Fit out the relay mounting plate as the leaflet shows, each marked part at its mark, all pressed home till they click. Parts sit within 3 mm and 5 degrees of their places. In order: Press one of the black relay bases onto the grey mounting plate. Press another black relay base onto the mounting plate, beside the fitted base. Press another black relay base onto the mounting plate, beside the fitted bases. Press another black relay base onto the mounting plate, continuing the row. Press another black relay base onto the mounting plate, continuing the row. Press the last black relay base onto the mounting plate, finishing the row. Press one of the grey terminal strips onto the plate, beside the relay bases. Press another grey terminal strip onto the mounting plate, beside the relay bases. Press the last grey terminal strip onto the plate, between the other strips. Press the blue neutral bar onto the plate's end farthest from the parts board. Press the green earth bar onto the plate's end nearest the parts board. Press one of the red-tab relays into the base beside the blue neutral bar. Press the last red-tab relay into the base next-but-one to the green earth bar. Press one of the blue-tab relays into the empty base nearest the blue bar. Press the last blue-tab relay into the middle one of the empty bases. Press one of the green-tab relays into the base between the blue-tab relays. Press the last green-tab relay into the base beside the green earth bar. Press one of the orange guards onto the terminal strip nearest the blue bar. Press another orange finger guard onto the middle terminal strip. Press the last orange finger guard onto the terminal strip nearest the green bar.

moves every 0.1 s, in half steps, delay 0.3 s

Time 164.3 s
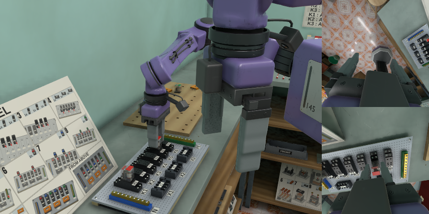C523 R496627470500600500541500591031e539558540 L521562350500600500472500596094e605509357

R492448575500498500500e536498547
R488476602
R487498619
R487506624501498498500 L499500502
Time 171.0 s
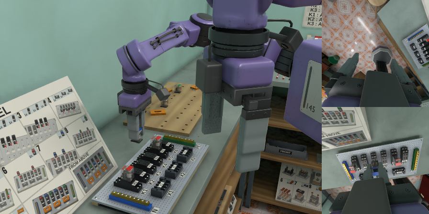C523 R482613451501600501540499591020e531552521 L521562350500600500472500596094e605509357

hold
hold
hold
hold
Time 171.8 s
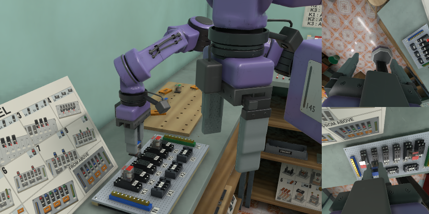C523 R482615440500600500541500591020e529553509 L521562350500600500472500596094e605509357

R500538500
R500530500e497520503
R500522500
R500520500
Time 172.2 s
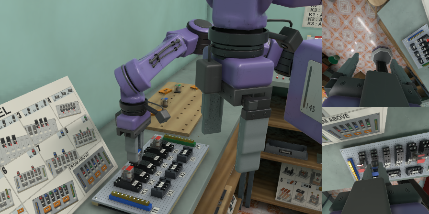C523 R482622440500600500540500591020e528555509 L521562350500600500472500596094e605509357

R500518500
R500522500
R500528500
R500532500
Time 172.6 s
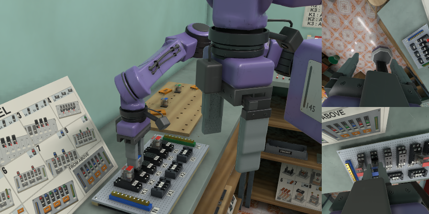C523 R482626439500600500541500591020e528558509 L521562350500600500472500596094e605509357

R499532502
R499528502
R499512502
R499500502
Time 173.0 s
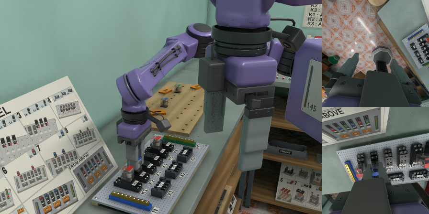C523 R482627440499600500541501591020e528558508 L522562350500600500472500596094e605509357

R500498500
hold
R500498500
hold
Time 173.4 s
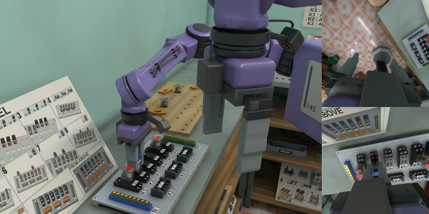C523 R482627439500600500541500591020e528558508 L521562350500600500472500596094e605509357

hold
R500498500500500500511
hold
hold
hold
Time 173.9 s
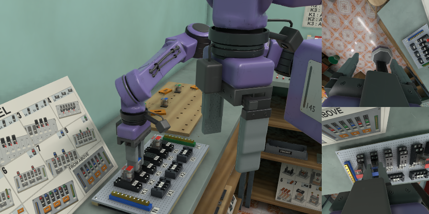C523 R482627439500600500541500591021e528558508 L521562350500600500472500596094e605509357

R500496500
R500476500
R500452504e505484509
R505430527e510474531
R510428555
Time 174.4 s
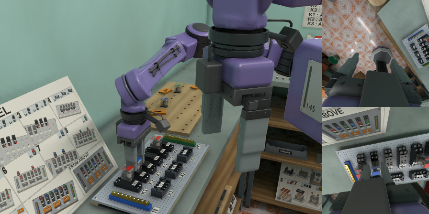C523 R482627439500600500541500591031e528558508 L521562350500600500472500596094e605509357

R516448591
R520476615e530490606
R521498631501498498500e537508616
R522506633e546516616
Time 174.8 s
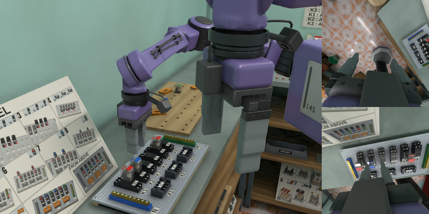C523 R483615445499600500541500591031e529553513 L521562350500600500472500596094e605509357

R522508633501498498500e552518607
R522508633501498498500e559520602
R524508634e564526595
R524508634501498498500e571530590
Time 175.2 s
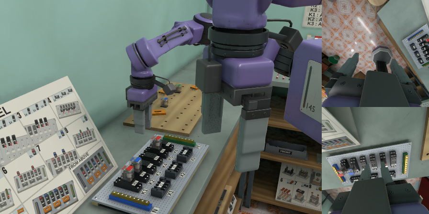C523 R487614469499600499540501592031e536553533 L521562350500600500472500596094e605509357

R522508635e572534579
R522510633503498499500
R522510633503498499500
R524508634
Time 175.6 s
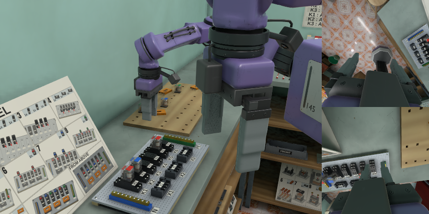C523 R491615493499600499539501592031e548557552 L521562350500600500472500596094e605509357

R524508634501498498500
R524508634
R522510633
R522508635503498499500
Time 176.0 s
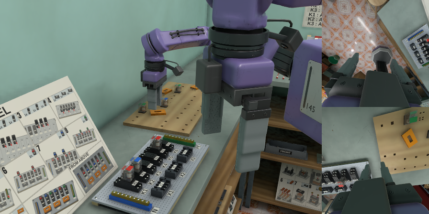C523 R495616517499600499538501593031e562564564 L521562350500600500472500596094e605509357

R522508635
R522510633
R522518629500498500500
R521530617
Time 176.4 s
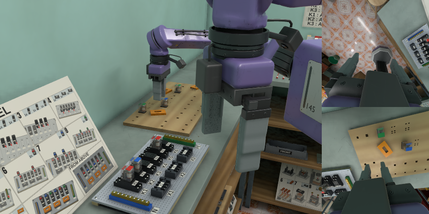C523 R498618541500600499537501593031e575571571 L521562350500600500472500596094e605509357

R515540586
R509544552503500499500
R504532524
hold
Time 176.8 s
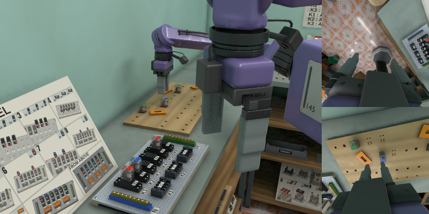C523 R502621564500600499536501593031e584577573 L521562350500600500472500596094e605509357

R501504503
hold
hold
R501520498
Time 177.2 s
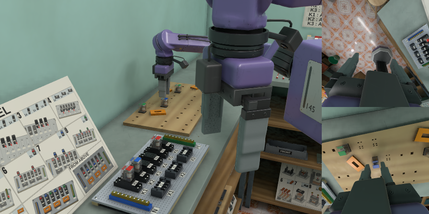C523 R503626568500600500536500593031e587579573 L521562350500600500472500596094e605509357

R501538498
R503548499
R502540501
R500524500
R500510500
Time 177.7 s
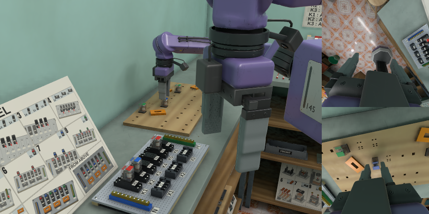C523 R503630568500600500536500593031e587579573 L521562350500600500472500596094e605509357

hold
hold
R500500500500498500469
hold
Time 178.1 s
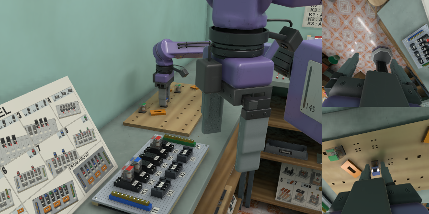C523 R503635568500600500536500593031e587579573 L521562350500600500472500596094e605509357

hold
hold
hold
hold
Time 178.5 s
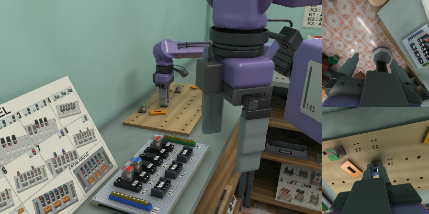C523 R503635568500600500535500594020e587579573 L521562350500600500472500596094e605509357

R500486500
R500468500
R500438496
R500418487
R495408458
R491416428
R488442398500502500500
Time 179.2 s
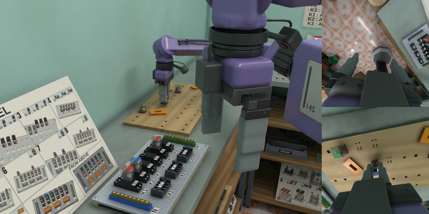C523 R503630568500600500535500594020e587579573 L521562350500600500472500596094e605509357

R487468380
R487488371500504500500
R486494368
R486496368498502499500
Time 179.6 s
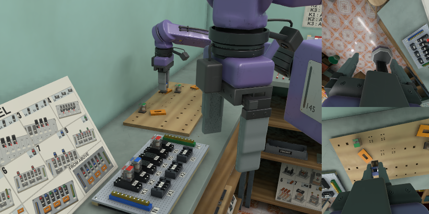C523 R502615557499600500535500594020e583576573 L521562350500600500472500596094e605509357

R486498368498502499500
R486498368
R486498368
R486496368497502501500
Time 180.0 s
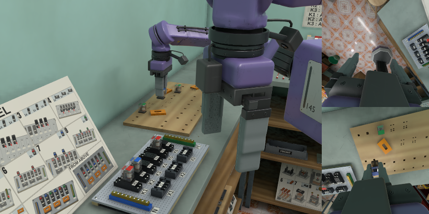C523 R499613534500600501537499593020e574570570 L521562350500600500472500596094e605509357

R486496368
R486496368499502502500e424464436
R486498368500502500500e426468431
R486498368e428474423
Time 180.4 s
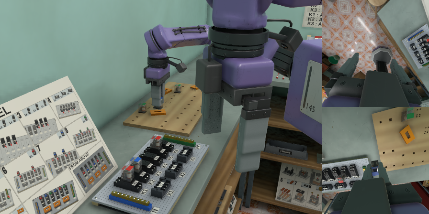C523 R497613510500600501538499592020e561563563 L521562350500600500472500596094e605509357

R486498368497502501500e433474416
R485500370497502501500e439478413
R487504380e446482411
R489510405499502502500e459492426
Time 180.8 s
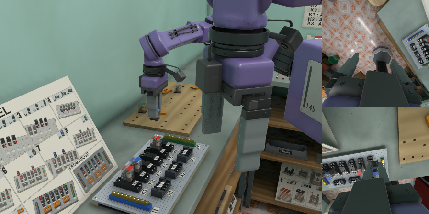C523 R494612486501600501539499592020e547556551 L521562350500600500472500596094e605509357

R491516432
R494514464
hold
R499502497
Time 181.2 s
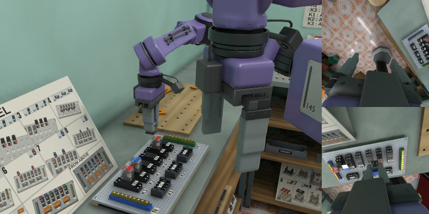C523 R492613464501600501540499591020e536553535 L521562350500600500472500596094e605509357

hold
hold
R501512498
R500526500
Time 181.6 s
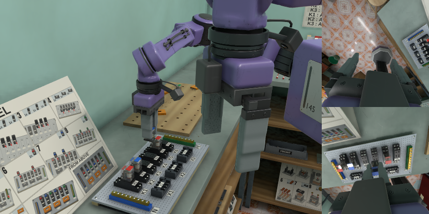C523 R491615460500600500541500591020e535553531 L521562350500600500472500596094e605509357

R502540501
R500542500
R500538500
R500532500
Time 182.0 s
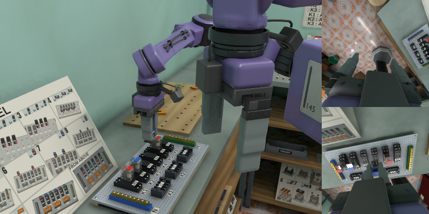C523 R491617459500600500541500591020e534554531 L521562350500600500472500596094e605509357

R500524500
R502520501e498516504
R502518501
R500522500
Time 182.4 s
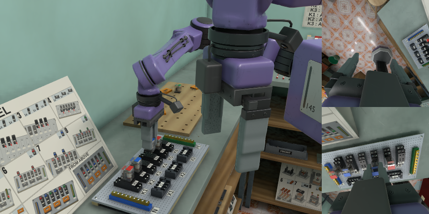C523 R491624460500600500541500591020e534556531 L521562350500600500472500596094e605509357

R500528500
R500532500
R500534500499500497500
R500528500
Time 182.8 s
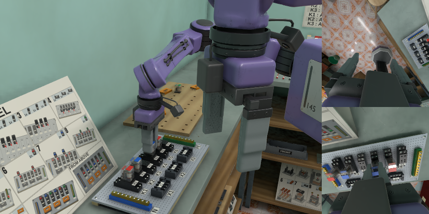C523 R491626459499600500541500591020e533558531 L521562350500600500472500596094e605509357

R500512500 L495502497
R500500500
R500498500
hold
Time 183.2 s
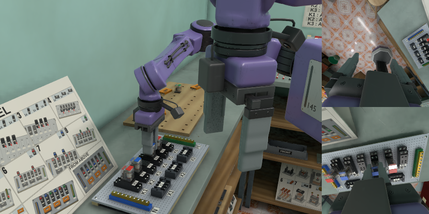C523 R491627460499600500541500591020e533559531 L522562350500600500472500596094e605509357

L501498503
hold
hold
R500498500500500500511
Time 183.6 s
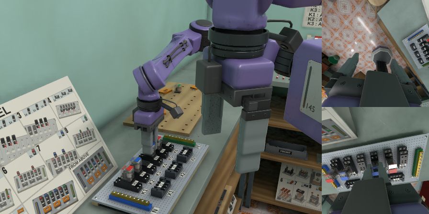C523 R491627460500600500541500591020e533558531 L521562350500600500472500596094e605509357

hold
hold
hold
R500496500
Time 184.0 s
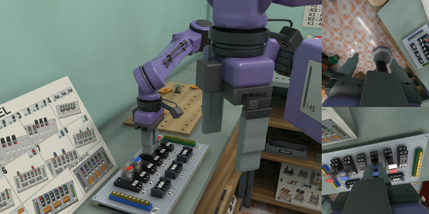C523 R491627460500600500541500591025e533558531 L521562350500600500472500596094e605509357

R500476500
R500452504e505486504
R498432528
R496430557
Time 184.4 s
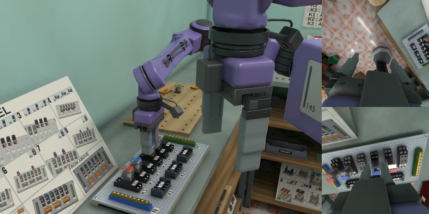C523 R491627460500600500541500591031e534558531 L521562350500600500472500596094e605509357

R491450592
R488478618501498498500e545510575
R486500632501496498500e549526580
R486510637e555530578
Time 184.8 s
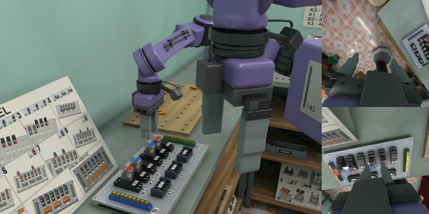C523 R491615466499600500541500591031e536554535 L521562350500600500472500596094e605509357

R486512637e554528569
R487510635502498501500e554524560
R487510635e553524553 L501500498
R487510635500496500500e553526548
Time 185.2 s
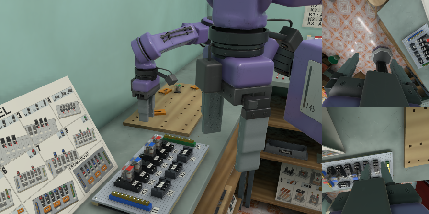C523 R488615489500600499539501592031e545557549 L521562350500600500472500596094e605509357

R487510635e548524540
R487510635501498498500e542522533
R487510635503498499500
R487510635
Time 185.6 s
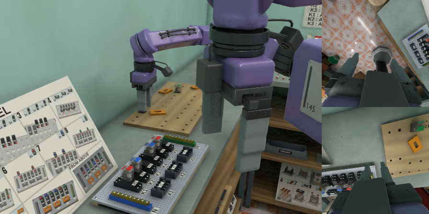C523 R485616514500600499537501593031e555562559 L521562350500600500472500596094e605509357

R487520630502498501500
R488530618502498501500
R491542586
R496544553
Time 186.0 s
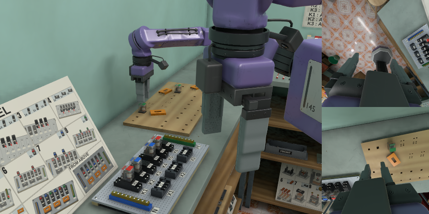C523 R483618539500600499536500593031e562566564 L521562350500600500472500596094e605509357

R497532521
hold
R500502500
hold
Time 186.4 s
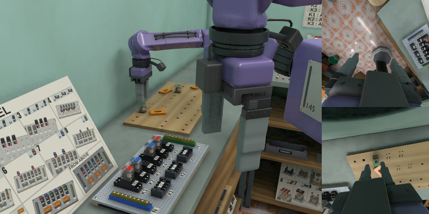C523 R481625553500600500535500594031e564567566 L521562350500600500472500596094e605509357

hold
R498520499
R498538499
R500548500
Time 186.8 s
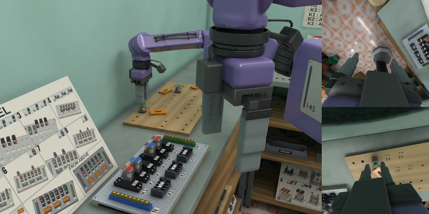C523 R481626554500600500535500594031e564568566 L521562350500600500472500596094e605509357

R500540500
R501526498
R501510498
hold
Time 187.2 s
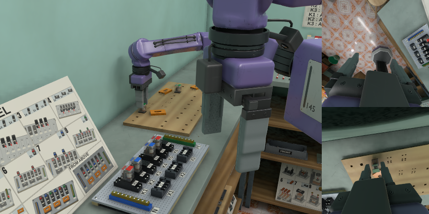C523 R481633554500600500535500594031e564568566 L521562350500600500472500596094e605509357

hold
hold
R500500500500500500469
hold
R500500500
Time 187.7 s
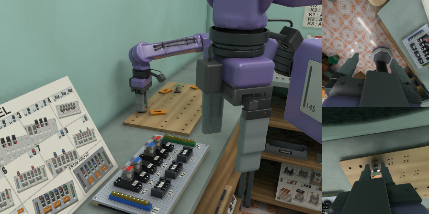C523 R481635554500600500535500594031e563569566 L521562350500600500472500596094e605509357

hold
hold
hold
R500486500
R500470500
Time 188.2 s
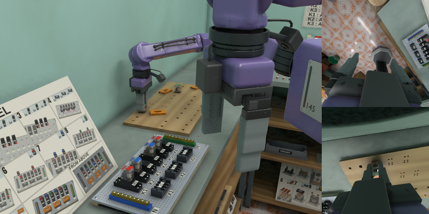C523 R481635554500600500535500594020e563569565 L521562350500600500472500596094e605509357

R501442498
R501422489
R503410464
R503414435
R504436405
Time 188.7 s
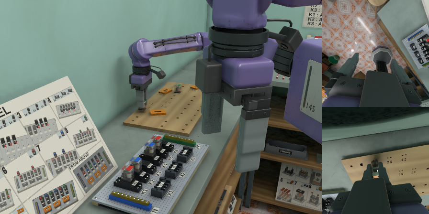C523 R481630554500600500535500594020e564568566 L521562350500600500472500596094e605509357

R504464385
R507486375498502499500
R507494374498504499500e463488474
R507496374e461488471
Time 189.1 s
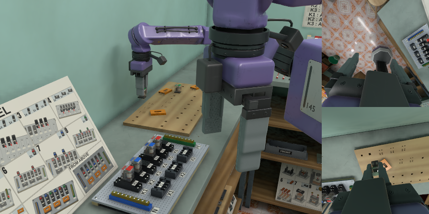C523 R482615544499600500535500593020e563565565 L521562350500600500472500596094e605509357

R508496372e455484464
R506496371e453478459
R506498371500502500500e451482453
R507498374
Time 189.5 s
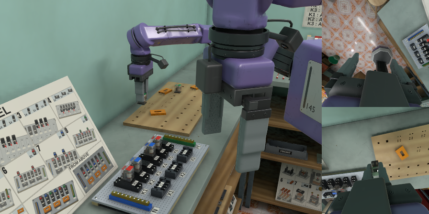C523 R483613521500600500537500593020e557562561 L521562350500600500472500596094e605509357

R507496374497502501500
R507496375497502501500
R507496374
R507496374500502500500e453482421
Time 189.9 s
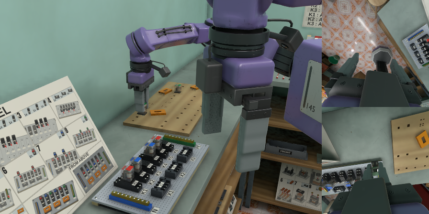C523 R484613498500600501538499592020e547559552 L521562350500600500472500596094e605509357

R506496373e455486416
R506500377499502502500e460492415
R504502385497502501500
R505512412
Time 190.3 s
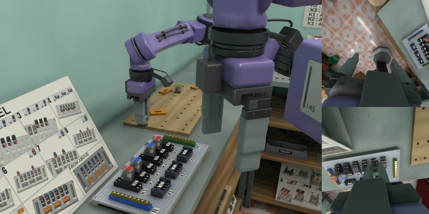C523 R485612474500600500539500592020e539554539 L521562350500600500472500596094e605509357

R503516440
R501514470
hold
R499502497
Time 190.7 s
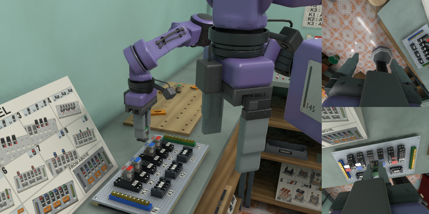C523 R487613454501600500540500592020e532552524 L521562350500600500472500596094e605509357

R500500500
hold
R500502500
R500512500
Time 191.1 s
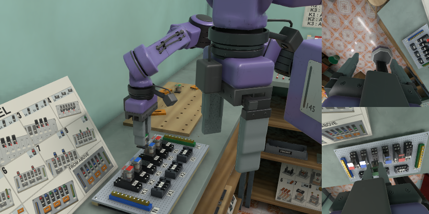C523 R487615450500600500540500592020e531553521 L521562350500600500472500596094e605509357

R502526501
R502538501e496520500
R500542500e494526499
R500538500
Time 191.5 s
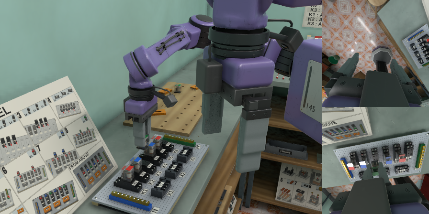C523 R487616449500600500540500592020e531553520 L521562350500600500472500596094e605509357

R500530500
R500524500
R500518500
R500518500
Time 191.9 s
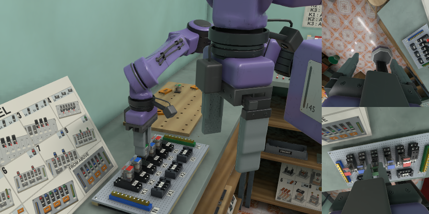C523 R487623449500600500540500592020e530557520 L521562350500600500472500596094e605509357

R500522500
R500530500
R500534500
R500534500501500498500
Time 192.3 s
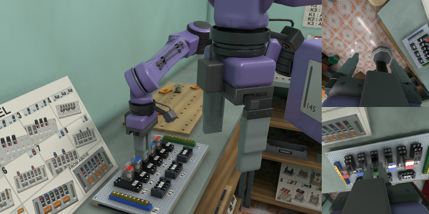C523 R487626449500600499540501591020e530558520 L521562350500600500472500596094e605509357

R500530500
R500514500
R500500500
R501498498
